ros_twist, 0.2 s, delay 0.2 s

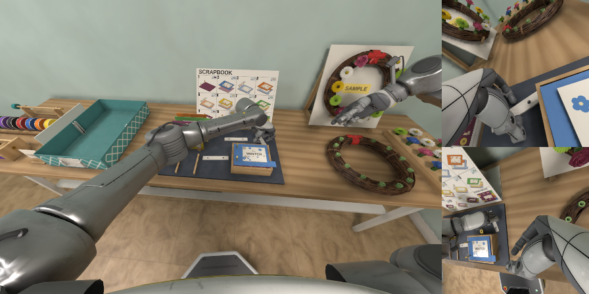R 535 -445 235, -38 85 -35, 57 -8 -82, 5, tips 16 36 135, 17 66 135, 7 47 80, -11 44 71. L 653 -249 14, 0 0 -100, -19 98 0, 14, tips 16 -29 122, 18 -72 124, 6 -47 80, -11 -44 71. Base. Head -3 48. Camera 134 -8 568, 67 -3 -75, -5 -100 0

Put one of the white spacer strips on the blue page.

right_twist: {linear: {x: 0.000, y: 0.000, z: 0.000}, angular: {x: 0.00, y: 0.00, z: 0.00}}
right_gripper: {position: 0.004}
right_thumb: {thumb_x: 0.000, thumb_y: 0.000, thumb_z: 0.000}
right_index: {index_x: 0.000, index_y: 0.000, index_z: 0.000}
right_middle: {middle_x: 0.000, middle_y: 0.000, middle_z: 0.000}
right_ring: {ring_x: 0.000, ring_y: 0.000, ring_z: 0.000}
left_twist: {linear: {x: 0.000, y: 0.000, z: 0.000}, angular: {x: 0.00, y: 0.00, z: 0.00}}
left_gripper: {position: 0.004}
left_thumb: {thumb_x: 0.002, thumb_y: -0.010, thumb_z: 0.000}
left_index: {index_x: 0.005, index_y: 0.017, index_z: 0.001}
left_middle: {middle_x: 0.000, middle_y: 0.000, middle_z: 0.000}
left_ring: {ring_x: 0.000, ring_y: 0.000, ring_z: 0.000}
cmd_vel: {linear: {x: 0.000, y: 0.000}, angular: {z: 0.00}}
head: {pan: 0.00, tilt: 0.00}
